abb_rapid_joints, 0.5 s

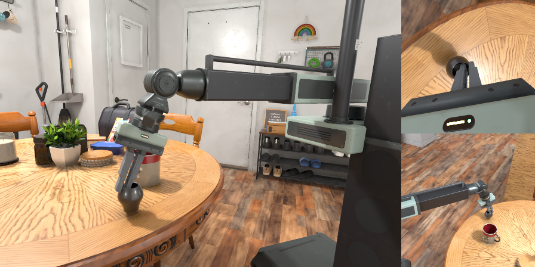R joints -97 279 -1 -69 94, -46 886 70, -2 36 -93, -4 93 36, 7. Torso joints 570. Camera -591 938 300, 89 -41 -19, -41 -91 3
MoveAbsJ [-96.6,279.0,-1.5,-69.1,94.1], vmax, fine, tool0;
g_MoveTo 7.2;
Set_torso [569.8];

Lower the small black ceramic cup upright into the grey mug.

MoveAbsJ [-96.6,274.5,-1.6,-68.0,94.1], vmax, fine, tool0;
g_MoveTo 0.1;
Set_torso [627.0];
